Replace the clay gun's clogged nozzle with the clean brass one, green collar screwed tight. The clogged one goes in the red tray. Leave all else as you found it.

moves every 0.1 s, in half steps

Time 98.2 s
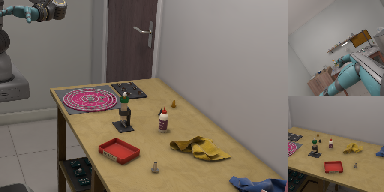C523 R404583587500513401401487498080t513490603i518589604m503590605e362566668

R502500501
B501496498
B502484494
B504469489
B505455485
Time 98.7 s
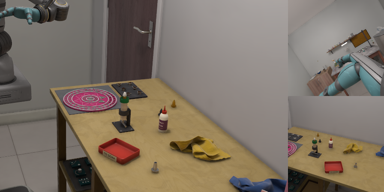C523 R407583579498513401401487500080t513490603i518589604m503590605e366566663

B507446481
B507442479
B507443479
B506448482
B505458485
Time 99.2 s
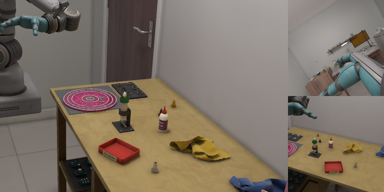C523 R418583553492513401401487507080t513490603i518589604m503590605e383566638

R499498502 B504471490
B502487495
hold
hold
hold
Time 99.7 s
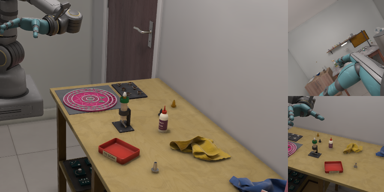C523 R420583546490513401401487508080t513490603i518589604m503590605e387566632

hold
hold
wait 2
R502494499e500494500
R502484499e500486500
R502480501e500480500
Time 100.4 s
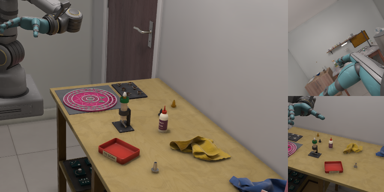C523 R420582546490513401401487508080t513490603i518589604m503590605e387566631

R502484501
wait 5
Ri501500500m501500500
Ri502500500
Rm502500500
hold
hold
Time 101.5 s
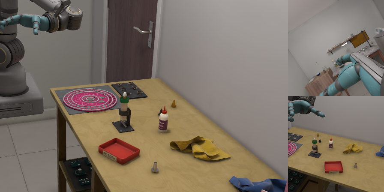C523 R420580546490513401401487508080t513490603i520589604m506590605e387564631

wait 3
R504502499499498498500
R510504497498496492500
R517508495496490485500
R528514490491486476500
R540520486490480465500
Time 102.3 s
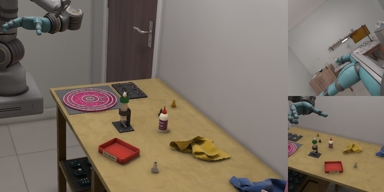C523 R423582545496510401400497503080t513490603i520589604m506590605e387564632

R552528485489474453500
R564534485487470441500
R576540488488468429500
R587544491491468417500
R599550496495466406500
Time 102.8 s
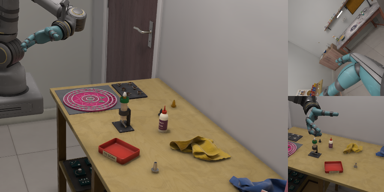C523 R436588542517499401408535484080t513490603i520589604m506590605e389564631

R608554506500468394500
R617558516510470383500
R627560528519472374500
R641562542530472366500
R666562562543464367500
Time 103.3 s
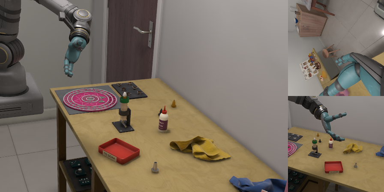C523 R464601546530483406478595476080t513490603i520589604m506590605e391564631

R692556588548446386500
R712550622540416424500
R718554664523386466500
R706568709506364500500
R679584742496352522500e557516509
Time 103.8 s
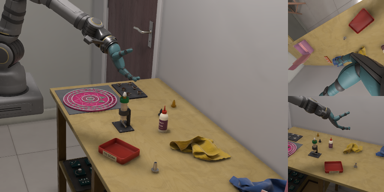C523 R504611571571483431524597501080t513490603i520589604m506590605e398566631

R646592758489348534500e569522515
R608598756482352547500e581532522
R567604737475360557500e587540529
R525610707468370568500e588548537
R485618671460384576500e584554546
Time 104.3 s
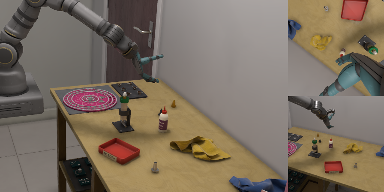C523 R527634628593516532485599495080t513490603i520589604m506590605e414572636

R454618628451400583500e576558553
R431606585442416586500e567560558
R420586548435434585500
R420562517430448581500
R425538499429462573500
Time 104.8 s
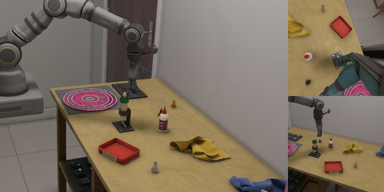C523 R511655643540577549450564442080t513490603i520589604m506590605e427584647

R434514488429472562500
R446496487432480553500
R457482488439488541500
R466476491447492532500
R476476495457496523500
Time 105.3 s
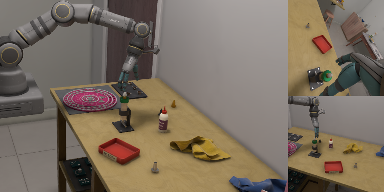C523 R500654639506599512444514418080t513490603i520589604m506590605e431593657

R482480497468498518500
R489486499478498511500
hold
hold
hold
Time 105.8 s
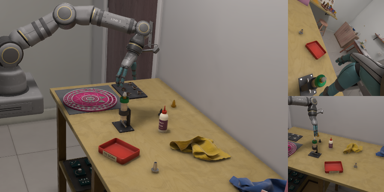C523 R498652639500600500445500417080t513490603i520589604m506590605e432596660

hold
R498510499t500505501i500492501m500494500
R496524499t500511501i500486501m500489500
R491552498t500512501i500487500m500488500
R491574498t500512500i500490500m500488500
R491584498t500504500i500495500m500495500
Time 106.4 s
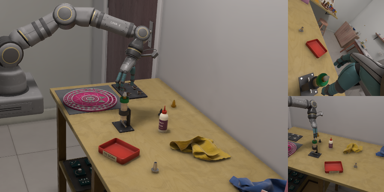C523 R497659639500600500445500417059t513503605i520574605m506576605e432597661

R494578500t500505500i500497500m500495500
R496562499t500505500i500498500m500498500
R498544499t501518499i500492500m500492499
Rt500501500i500499500m500499500
R500510500i500502500m500500501
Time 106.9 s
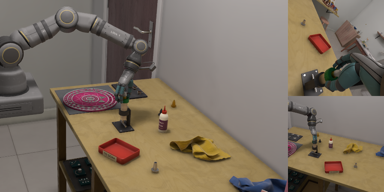C523 R496671639500600500445500417040t513514605i520567605m505569605e433600662

Rm500502500
hold
Rt500499500
hold
Rt500505500i500495500m500495500
hold
Ri500495500m500495500
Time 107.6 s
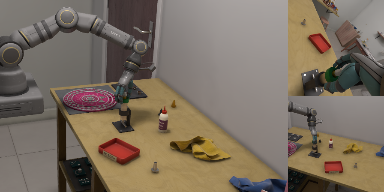C523 R496671639500600500445500417045t513510605i520568605m505568605e433600663

Rt500504500i500495500m500495500
Rt500504500i500495500m500495500
Rt500504500i500495500m500495500
Rt500504500i500495500m500495500
Rt500501500i500499500m499500500
Rt501512498i500495499m500496499
Rt502523494i499489497m500491497
Rt503530490i498485496m500486495
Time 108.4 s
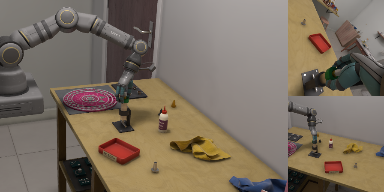C523 R496671639500600500445500417030t513518604i520560605m505560605e433600663

hold
R499498498500494500500t503529490i498483496m499485495
R502498499500484500500
R502498499500464500500
R502498499500438500500
R502498499500410500500
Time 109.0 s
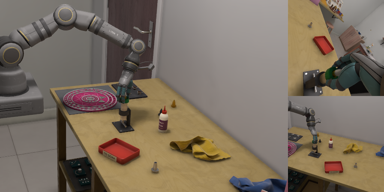C523 R496671639500600500455500411029t513518605i520560606m504560605e431597664

R502498499500384500500
R502498499500366500500
R500498500500358500500
R500498500500354500500
R500498500500354500500
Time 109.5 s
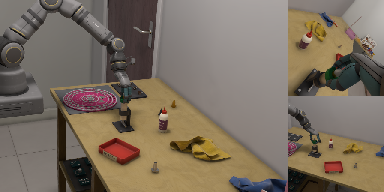C523 R496671639500600500547500412029t513517605i520559606m504559605e416581663

R500498500500366500500
R500500500502388499500t502531489i498485495
R498500501502406499500
R500500500502418499500
R500500500500426500500
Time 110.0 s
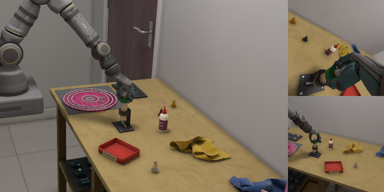C523 R496671639500600500596500473029t514518604i521560606m504559605e412572647

R500500500500434500500t501529490i497483495
R500500500500438500500e505504380
R500500500502442501500
R499500498502440501500e502526370
R500502500503426503500
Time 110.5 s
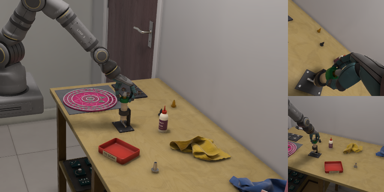C523 R496671639500600498598501519029t513518604i520560606m504560605e412573623

R500500500502406501500
R502498499504388501500
R503496497506374500500
R503496495506364500500
R503496495504358501500
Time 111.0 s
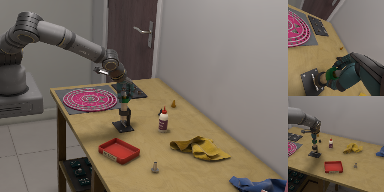C523 R496671639500600498557502582029t511517604i520559605m504559605e415595592

R503498497505356503500
R501498498503354503500
R501498498503362503500
R501498498503378503500
R499498498503408503500
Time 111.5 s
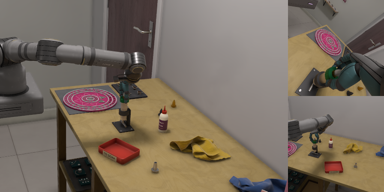C523 R496671639501600499462501592029t514518605i520560606m504559605e433615599

R499498498501444504500
hold
hold
hold
hold
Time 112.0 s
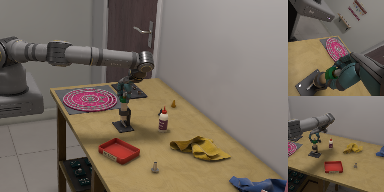C523 R496671639500600500440501580029t513517605i520560605m504559605e438617606

R502498499501504502500t500524493i498486497m501489496
R502496499500508500500t500509498i499495499m501495499
R502496499500516500500t500499500i500501500m499500500
R502496499500528500500t500499500m499501500
R502498499502554499500t500498500i500501500m499501500
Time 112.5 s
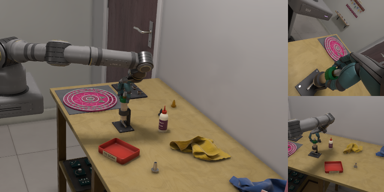C523 R496671639500600499446501584033t514516605i520562606m504561606e436616604

R502498499502580499500t500498500i500501500m500502500
R499498498502608499500t500495500i500504500m500505500e425454420
R499498498501628502500t500493499i500508499m501508499
R498498501502640501500t499496499m501505499
R498500501502644501500t499498500i500502500m501502500
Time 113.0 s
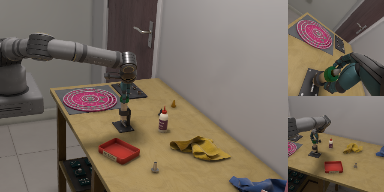C523 R497671639500600499516501599046t513510604i520569605m504568605e423606591

R496500501502646499500i500499500
R496502501502642499500t500501500
R498502501501624498500t500501500
R501500498501604498500
R503498497501590498500
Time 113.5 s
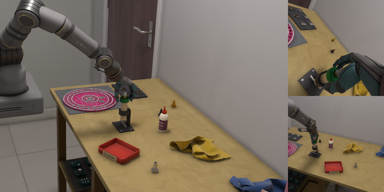C523 R496672639499600499586502552046t513510604i520568605m505568605e413580607

R503494497501580498500e495442649
R504492499501574498500
R504492499499568498500e493476633
R504492499499564498500e491490621
R502494499498562499500e494498608
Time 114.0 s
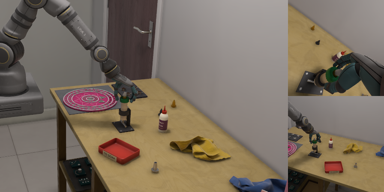C523 R496672639499600501600501500045t513510604i520568605m505568605e412571635

R502496499498578499500
R504496499498602499500e502520608
R506496498498624499500
R506496498496638499500
R501498498496644499500
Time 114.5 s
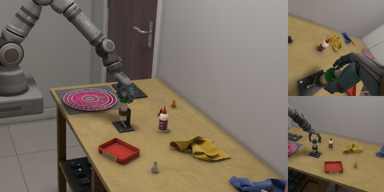C523 R496671639500600501573501431045t513510604i520568605m505568605e414575655

R498500501496646501500
R497502503498646501500
R499504502501644502500
R499504502501632502500
R498502501501616502500
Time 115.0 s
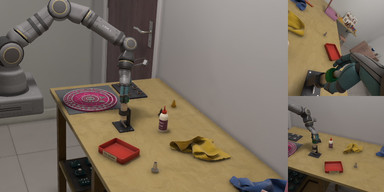C523 R497671639501600500479500402045t513510604i520568605m505568605e427591663

R496502501501584502500
R498500501501548502500
hold
hold
hold
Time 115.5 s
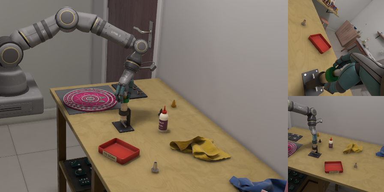C523 R496671639500600500445500417045t513510604i520568605m505568605e434600661

hold
Rt500504500i500497500m500496500
Rt500505500i500495500m500495500
Rt500505500i500495500m500495500
R499500498500498500500t500504500i500495500m500495500
R499500498500496500500t500504500i500495500m500495500
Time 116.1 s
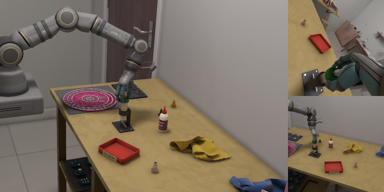C523 R496671639500600500445500416034t513516604i520562605m505562606e434600661

R500500500500492500500t500504500i500495500m501500500
R500498500500486500500t500502500i500499500m500498499
R500498500500476500500t500509498i499496499m500494498
R502500499500454500500t501513498i499494499m500492498
R502498499500428500500
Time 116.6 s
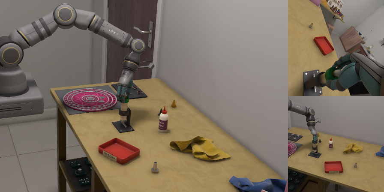C523 R496671639500600500456500410031t513517604i520561605m505561605e431597662

R502498499500396500500t501513498i499493499m500492498
R500498500500374500500
R500498500500362500500t501514497e424412476
R500500500500356500500t502517496i499493498m500491497
R500500500500356500500t502519495i499492498
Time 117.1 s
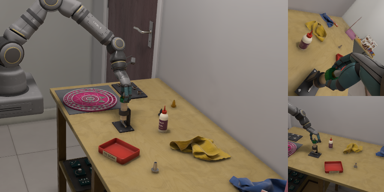C523 R496671639500600500548500412030t513516605i520559605m505560605e418581660

R500500500500358500500t501520495m500491497
R500498500500376500500
R500500500502396499500
R500500500502412499500
R500500500502422499500
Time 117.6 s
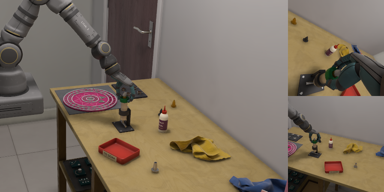C523 R496671639499600500597501474030t513518604i520560605m505561605e412572647

R500500500500428500500
R501500498500434500500
R501500498500438500500e503512380
R501500498502440499500
R500502500502430501500e503544360
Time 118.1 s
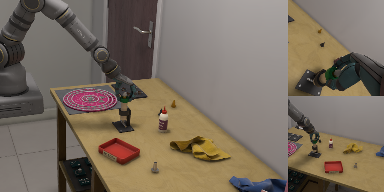C523 R496671639499600498598501521030t513518604i520560605m505561605e412573624

R502502499502410501500
R502500499504390501500
R503496497506372500500
R503496497506362500500
R503496497504358501500
